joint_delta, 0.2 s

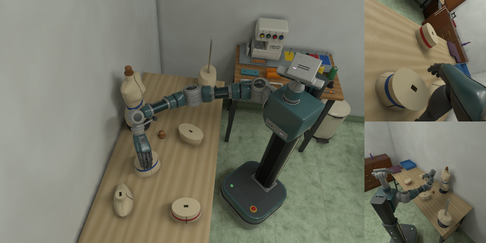R joints 76 41 -62 41 107 -81 -98, 687 -318 912, 27 -1 -96, 6 100 1, 96, tips 15 -22 118, 21 116 118, 4 116 120, -13 116 116, -28 114 95. Torso joints 649. Base. Camera 970 396 2113, -38 -51 -78, -80 59 0

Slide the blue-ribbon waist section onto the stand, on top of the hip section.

R476514505530501516506500t499500500i500499500m500500500r500500499l500501499 B500500500
